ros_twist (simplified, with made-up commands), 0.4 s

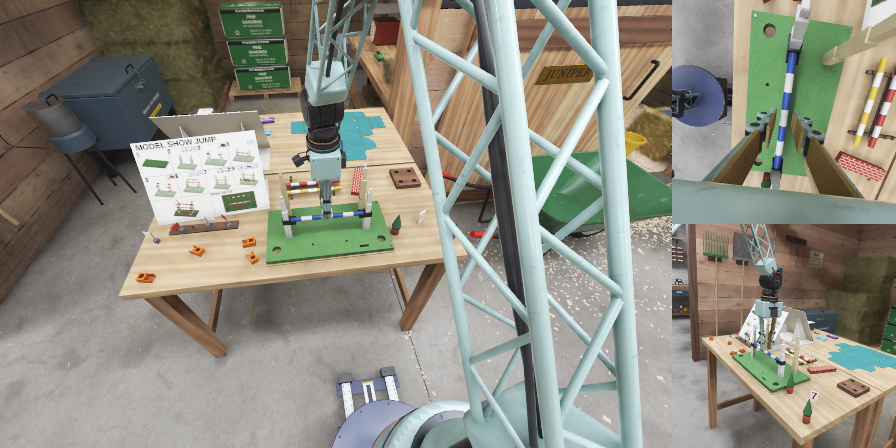R 671 270 141, 0 0 -100, 99 17 0, 31. Base. Camera 59 213 754, 66 3 -75, 4 -100 0

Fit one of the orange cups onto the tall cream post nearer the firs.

twist: {linear: {x: -0.155, y: 0.132, z: 0.019}, angular: {x: 0.01, y: -0.01, z: 0.06}}
gripper: {position: 0.034}
cmd_vel: {linear: {x: 0.000, y: 0.000}, angular: {z: 0.000}}
